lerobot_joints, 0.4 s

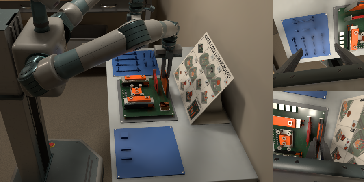R joints 119 0 -122 81 -54 68 -32, 618 61 963, 1 -1 -100, 99 11 1, 13. L joints 119 56 -99 125 112 -93 75, 456 277 1029, 0 0 -100, 11 -99 0, 117. Torso joints 617. Base. Camera 444 -1229 1863, 2 79 -61, 100 0 4
{"right_j1.pos": 119.4, "right_j2.pos": 0.5, "right_j3.pos": -121.9, "right_j4.pos": 80.6, "right_j5.pos": -53.7, "right_j6.pos": 68.2, "right_j7.pos": -31.8, "right_grip.pos": 10, "left_j1.pos": 119.3, "left_j2.pos": 56.1, "left_j3.pos": -99.4, "left_j4.pos": 125.2, "left_j5.pos": 111.9, "left_j6.pos": -93.0, "left_j7.pos": 74.9, "left_grip.pos": 92, "t1.pos": 617.3, "forward.pos": 0.0, "left.pos": 0.0, "turn_left.pos": 0.0}

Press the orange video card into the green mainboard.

{"right_j1.pos": 119.0, "right_j2.pos": 0.6, "right_j3.pos": -121.8, "right_j4.pos": 80.4, "right_j5.pos": -53.5, "right_j6.pos": 68.4, "right_j7.pos": -32.0, "right_grip.pos": 0, "left_j1.pos": 119.4, "left_j2.pos": 56.0, "left_j3.pos": -99.4, "left_j4.pos": 124.7, "left_j5.pos": 112.1, "left_j6.pos": -93.2, "left_j7.pos": 74.6, "left_grip.pos": 92, "t1.pos": 615.1, "forward.pos": 0.0, "left.pos": 0.1, "turn_left.pos": 0.0}
